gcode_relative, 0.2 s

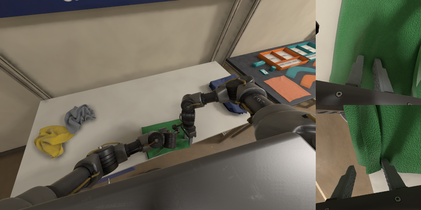R 315 -273 851, -40 -3 -91, 91 7 -40, 50. L 389 -115 846, 47 3 -88, -88 -7 -47, 19. Base. Head -14 54. Camera 120 -18 1603, 56 -14 -81, -25 -97 0

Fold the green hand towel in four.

T1 G91 G1 X10.9 Y1.3 Z0.1 A0.0 B0.0 C0.0 S50.2
T2 G91 G1 X5.3 Y0.4 Z0.0 A0.0 B0.0 C0.0 S19.4
